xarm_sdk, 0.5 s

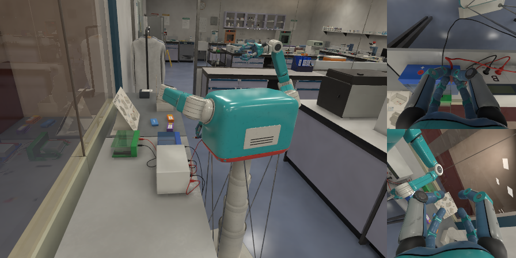R 337 -123 652, 13 97 -21, 95 -6 32, 39, tips 0 -27 123, 26 0 123, 0 26 123, -26 0 123. L 330 115 141, 6 30 -95, -83 -52 -22, 7, tips 0 7 121, 8 0 122, 0 -14 124, -13 0 124. Base. Camera -941 673 813, 85 -34 -41, -35 -93 5
right.set_servo_cartesian([336.5, -123.5, 651.8, 123.4, -67.6, 141.0])
right.set_gripper_position(265)
right.move_thumb(0.0, -26.6, 122.9)
right.move_index(26.1, 0.0, 123.1)
right.move_middle(0.0, 26.1, 123.1)
right.move_ring(-26.1, 0.0, 123.1)
left.set_servo_cartesian([329.7, 115.4, 141.2, -167.0, 12.7, -55.2])
left.set_gripper_position(48)
left.move_thumb(0.0, 7.0, 121.3)
left.move_index(8.2, 0.0, 122.1)
left.move_middle(0.0, -13.5, 123.6)
left.move_ring(-13.2, 0.0, 123.8)
base.move(0.0, 0.0, 0.0)

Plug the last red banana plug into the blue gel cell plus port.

right.set_servo_cartesian([336.3, -125.1, 651.8, 123.4, -67.6, 140.9])
right.set_gripper_position(270)
right.move_thumb(0.0, -26.8, 122.9)
right.move_index(26.8, 0.0, 123.3)
right.move_middle(0.0, 26.8, 123.3)
right.move_ring(-26.9, 0.0, 123.3)
left.set_servo_cartesian([365.4, 117.5, 125.9, -166.7, 12.8, -55.7])
left.set_gripper_position(0)
left.move_thumb(0.0, -6.1, 112.3)
left.move_index(-13.8, 0.0, 107.0)
left.move_middle(0.0, 12.5, 106.6)
left.move_ring(13.8, 0.0, 106.6)
base.move(0.2, 0.5, 0.1)
